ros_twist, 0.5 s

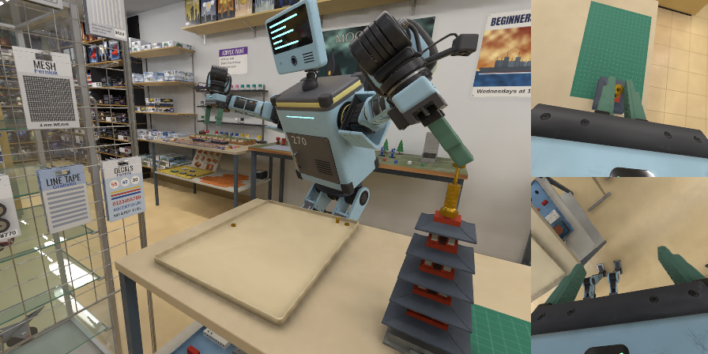R 438 -278 314, 17 0 -98, 0 -100 0, 110. L 518 720 326, -21 61 -77, 95 32 0, 14. Base. Camera 976 865 386, -58 -78 -25, -81 59 3

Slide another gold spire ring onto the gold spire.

right_twist: {linear: {x: 0.000, y: 0.000, z: 0.000}, angular: {x: 0.00, y: 0.00, z: 0.00}}
right_gripper: {position: 0.110}
left_twist: {linear: {x: 0.000, y: 0.000, z: -0.014}, angular: {x: 0.00, y: 0.00, z: 0.00}}
left_gripper: {position: 0.000}
cmd_vel: {linear: {x: 0.000, y: 0.000}, angular: {z: 0.000}}
